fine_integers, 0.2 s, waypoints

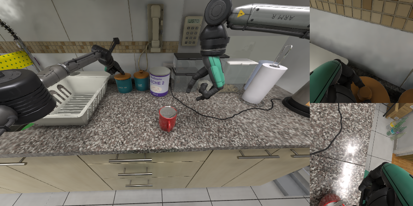R 449 -153 1101, 14 46 -88, -38 -79 -48, 18, tips 15 24 124, 15 70 125, 7 44 74, -10 40 66, -21 39 59. L 810 202 1034, 37 -46 -81, -70 -71 8, 11, tips 16 -29 124, 16 -64 125, 7 -45 62, -10 -43 56, -22 -42 51. Camera 143 -2 1310, 78 -2 -63, -3 -100 0
44850,-15318,110092,-25812,5551,-490,1770,1501,2408,12429,1531,6969,12544,664,4386,7422,-1010,3999,6627,-2121,3918,5945,80957,20174,103389,25370,-10092,7755,1054,1589,-2903,12381,1596,-6384,12501,670,-4530,6247,-1028,-4263,5584,-2194,-4166,5063

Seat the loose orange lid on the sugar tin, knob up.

44901,-15306,110081,-25815,5554,-485,1795,1513,2383,12432,1523,6984,12542,655,4304,7366,-1016,3990,6627,-2100,3948,5912,81080,19971,103241,25377,-10106,7736,0,1692,-4975,11695,1895,-4392,11808,667,-4456,6324,-1049,-4289,5577,-2122,-4080,5111
